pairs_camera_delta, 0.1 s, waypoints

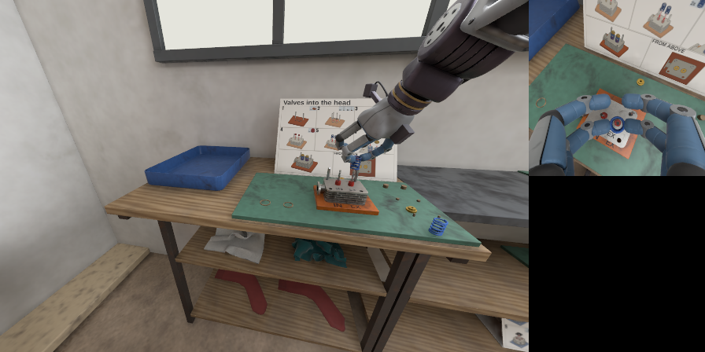R 217 -54 440, -18 49 85, 95 -12 27, 13, tips 19 -15 131, 18 14 131, -18 16 131, -18 -16 131. Base. Camera 261, 0 -92 -40

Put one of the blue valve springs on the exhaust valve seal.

position x=+0 y=+16 z=+7 rotation rx=+0.0 ry=-0.2 rz=+0.1 thumb thumb_x=+0 thumb_y=+0 thumb_z=+0 index index_x=+0 index_y=+0 index_z=+0 middle middle_x=+0 middle_y=-10 middle_z=-4 ring ring_x=+0 ring_y=+8 ring_z=-4 | base forward=+1 left=+0 turn_left=+0.0
